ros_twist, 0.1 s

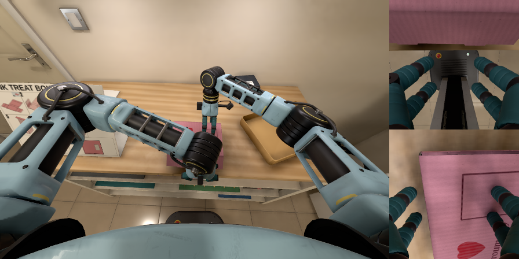R 491 -60 62, -26 1 -96, -96 5 26, 87, tips 19 -52 131, 19 52 131, -19 51 131, -19 -51 131. L 277 -17 82, 12 0 -99, -6 -100 -1, 46, tips 19 31 131, 19 -32 132, -19 -31 131, -19 31 131. Base. Head 0 54. Camera 127 0 557, 58 0 -81, 0 -100 0

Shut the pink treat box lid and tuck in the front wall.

right_twist: {linear: {x: 0.000, y: 0.000, z: 0.000}, angular: {x: 0.00, y: 0.00, z: 0.00}}
right_gripper: {position: 0.087}
right_thumb: {thumb_x: 0.000, thumb_y: 0.000, thumb_z: 0.000}
right_index: {index_x: 0.000, index_y: 0.000, index_z: 0.000}
right_middle: {middle_x: 0.000, middle_y: 0.000, middle_z: 0.000}
right_ring: {ring_x: 0.000, ring_y: 0.000, ring_z: 0.000}
left_twist: {linear: {x: 0.000, y: 0.000, z: 0.000}, angular: {x: 0.00, y: 0.00, z: 0.00}}
left_gripper: {position: 0.046}
left_thumb: {thumb_x: 0.000, thumb_y: 0.000, thumb_z: 0.000}
left_index: {index_x: 0.000, index_y: 0.000, index_z: 0.000}
left_middle: {middle_x: 0.000, middle_y: 0.000, middle_z: 0.000}
left_ring: {ring_x: 0.000, ring_y: 0.000, ring_z: 0.000}
cmd_vel: {linear: {x: 0.000, y: 0.000}, angular: {z: 0.00}}
head: {pan: 0.00, tilt: 0.00}
